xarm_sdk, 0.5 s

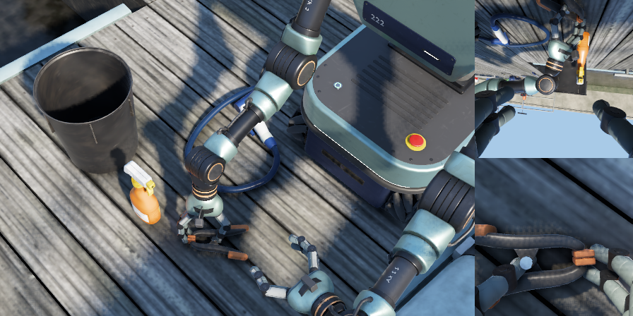R 598 -136 20, 27 22 -94, 64 -77 1, 62, tips 0 -37 145, 12 46 147, -12 37 146. L 600 94 283, -17 -91 -38, 99 -16 -6, 83, tips 0 51 146, 12 -50 147, -12 -50 147. Camera 980 348 1388, -38 -37 -85, -71 71 1
right.set_servo_cartesian([597.7, -136.0, 20.4, 179.7, -20.1, 40.1])
right.set_gripper_position(416)
right.move_thumb(0.0, -37.2, 144.7)
right.move_index(11.5, 45.7, 146.7)
right.move_middle(-11.5, 37.3, 145.9)
left.set_servo_cartesian([599.8, 93.8, 282.9, -171.0, 67.7, 89.3])
left.set_gripper_position(562)
left.move_thumb(0.0, 50.8, 145.8)
left.move_index(11.5, -49.8, 146.6)
left.move_middle(-11.5, -49.7, 146.9)

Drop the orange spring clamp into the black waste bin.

right.set_servo_cartesian([610.3, -146.7, 88.2, 183.4, -23.9, 32.1])
right.set_gripper_position(317)
right.move_thumb(0.0, -2.9, 133.9)
right.move_index(11.5, 5.7, 137.8)
right.move_middle(-11.5, 18.4, 142.7)
left.set_servo_cartesian([599.9, 93.7, 282.8, -171.0, 67.7, 89.3])
left.set_gripper_position(566)
left.move_thumb(0.0, 51.1, 145.8)
left.move_index(11.5, -49.5, 146.8)
left.move_middle(-11.5, -50.5, 146.8)
